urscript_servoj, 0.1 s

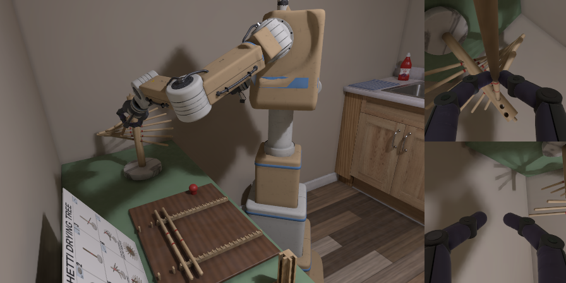R joints -33 12 -5 140 0 -42 -75, 358 -255 285, 89 11 -44, -7 99 11, 19, tips 0 -18 146, 0 17 147. L joints 52 53 -58 99 -36 -20 -62, 556 248 318, 69 -42 -59, 72 33 61, 4, tips 0 11 146, 0 -10 147. Torso joints 683. Base. Camera -72 1108 654, 29 -87 -39, -95 -30 -5
servoj([-0.5813, 0.2130, -0.0867, 2.4519, 0.0006, -0.7379, -1.3023]) # right
rq_move(217) # right
set_thumb([0.000, -0.018, 0.146]) # right
set_index([0.000, 0.017, 0.147]) # right
servoj([0.9160, 0.9243, -1.0110, 1.7294, -0.6290, -0.3482, -1.0787]) # left
rq_move(247) # left
set_thumb([0.000, 0.011, 0.146]) # left
set_index([0.000, -0.010, 0.147]) # left
set_torso([0.683])
set_base([0.000, 0.000, 0.0000])

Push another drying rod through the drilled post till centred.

servoj([-0.5822, 0.2136, -0.0864, 2.4523, 0.0003, -0.7368, -1.3015]) # right
rq_move(216) # right
set_index([0.000, 0.018, 0.147]) # right
servoj([0.9535, 0.8302, -1.0265, 1.6720, -0.6472, -0.3841, -1.0850]) # left
rq_move(255) # left
set_thumb([0.000, -0.001, 0.140]) # left
set_index([0.000, 0.008, 0.138]) # left
set_base([0.000, 0.000, -0.0001])
